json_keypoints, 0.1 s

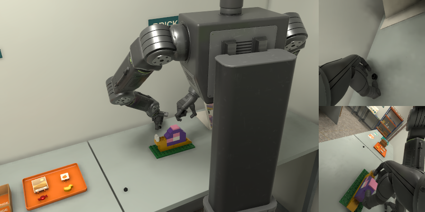R 322 41 152, 0 0 -100, -22 98 0, 28, tips 13 12 90, 13 67 91, 5 37 62, -8 34 55, -18 33 49. L 533 112 6, 0 0 -100, -85 52 0, 18, tips 14 -18 91, 14 -61 91, 5 -37 62, -8 -34 56, -18 -33 50. Base. Camera -761 405 817, 86 -20 -46, -24 -97 -3
{"right": {"points": [322.6, 40.7, 271.6, 327.4, 17.8, 151.6, 317.1, 64.2, 151.7], "thumb": [13.0, 11.6, 90.3], "index": [13.0, 66.8, 91.5], "middle": [5.4, 36.7, 62.4], "ring": [-8.4, 34.2, 55.2], "little": [-18.2, 33.2, 49.4]}, "left": {"points": [533.1, 111.4, 125.8, 516.9, 121.5, 5.8, 549.6, 101.6, 5.9], "thumb": [13.5, -17.9, 90.9], "index": [13.8, -60.9, 91.5], "middle": [5.3, -36.8, 62.2], "ring": [-8.1, -33.5, 55.6], "little": [-18.0, -32.8, 49.9]}, "base": [0.0, 0.0, 0.000]}

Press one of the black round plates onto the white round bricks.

{"right": {"points": [322.7, 40.6, 271.6, 327.6, 17.5, 151.5, 317.2, 64.3, 151.6], "thumb": [13.0, 11.4, 90.2], "index": [12.9, 66.9, 91.5], "middle": [5.4, 37.0, 62.1], "ring": [-8.4, 34.4, 55.3], "little": [-18.4, 33.2, 48.9]}, "left": {"points": [533.4, 110.6, 116.9, 518.5, 120.0, -3.1, 548.8, 101.6, -3.1], "thumb": [13.5, -18.6, 90.9], "index": [13.7, -55.8, 91.5], "middle": [5.3, -36.9, 62.3], "ring": [-8.1, -33.6, 55.7], "little": [-17.8, -32.8, 49.9]}, "base": [0.1, 0.1, 0.000]}
